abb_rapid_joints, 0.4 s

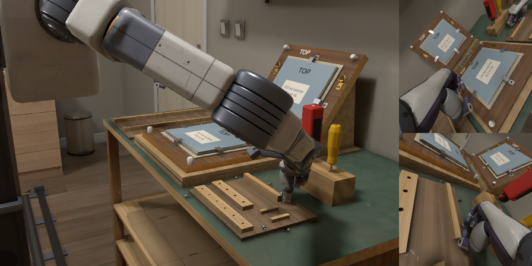R joints 53 49 -86 82 99 -23 -41, 559 -197 8, 8 11 -99, 58 80 13, 9, tips 17 30 106, 18 64 108, 6 44 74, -10 40 66, -22 39 60. L joints 9 80 -20 125 67 -51 15, 450 321 204, 0 0 -100, -90 43 0, 5, tips 18 -33 106, 18 -61 108, 6 -43 74, -10 -40 66, -21 -39 60. Torso joints 820. Base. Camera -82 -974 493, 43 85 -30, 89 -45 0
T_ROB_R: MoveAbsJ [52.8,48.9,-85.9,82.0,98.9,-23.0,-40.9], vmax, fine, tool0;
T_ROB_R: g_MoveTo 9.1;
T_ROB_R: Set_thumb [17.0,29.9,105.8];
T_ROB_R: Set_index [17.5,64.2,108.0];
T_ROB_R: Set_middle [6.2,43.7,74.4];
T_ROB_R: Set_ring [-10.3,39.9,66.4];
T_ROB_R: Set_little [-21.5,38.9,59.6];
T_ROB_L: MoveAbsJ [9.5,80.4,-20.1,124.6,67.3,-50.9,15.1], vmax, fine, tool0;
T_ROB_L: g_MoveTo 4.8;
T_ROB_L: Set_thumb [17.8,-32.5,106.2];
T_ROB_L: Set_index [17.9,-61.4,107.6];
T_ROB_L: Set_middle [6.5,-43.4,74.5];
T_ROB_L: Set_ring [-9.9,-40.2,66.0];
T_ROB_L: Set_little [-21.5,-39.5,59.6];
Set_torso [819.7];
Set_base [0.0,0.0,0.0];

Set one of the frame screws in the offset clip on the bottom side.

T_ROB_R: MoveAbsJ [52.7,48.8,-85.8,81.7,99.1,-23.0,-41.2], vmax, fine, tool0;
T_ROB_R: g_MoveTo 2.7;
T_ROB_R: Set_thumb [18.0,33.9,106.8];
T_ROB_R: Set_index [17.7,58.3,108.1];
T_ROB_R: Set_middle [6.1,43.7,73.7];
T_ROB_R: Set_ring [-10.6,40.0,65.9];
T_ROB_R: Set_little [-21.4,38.9,60.1];
T_ROB_L: MoveAbsJ [9.6,80.2,-20.2,124.5,67.4,-51.1,15.0], vmax, fine, tool0;
T_ROB_L: g_MoveTo 5.2;
T_ROB_L: Set_thumb [17.7,-32.5,106.2];
T_ROB_L: Set_index [17.8,-60.9,107.4];
T_ROB_L: Set_middle [6.4,-44.1,74.3];
T_ROB_L: Set_ring [-9.9,-40.0,66.3];
T_ROB_L: Set_little [-21.3,-39.5,59.7];
